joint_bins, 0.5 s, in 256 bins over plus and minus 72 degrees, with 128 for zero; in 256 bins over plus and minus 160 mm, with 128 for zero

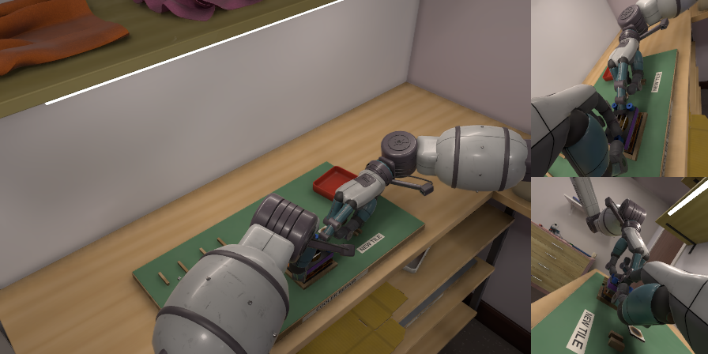R joints 53 46 -51 90 130 -56 -87, 620 -93 24, -1 61 -79, 1 79 61, 0, tips 45 96 117, 40 136 150, 8 50 80. L joints 71 46 -71 120 48 -58 23, 587 34 64, 1 0 -100, -66 75 -1, 0, tips 23 -45 133, 28 -71 136, 9 -54 81. Torso joints 502. Base. Camera 135 471 799, 61 -48 -63, -64 -77 -3

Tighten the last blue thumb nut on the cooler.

128 128 128 128 128 128 128 0 128 128 128 128 128 128 128 128 128 138 127 121 117 169 136 68 0 128 128 128 128 128 128 128 127 127 128 128 128 128
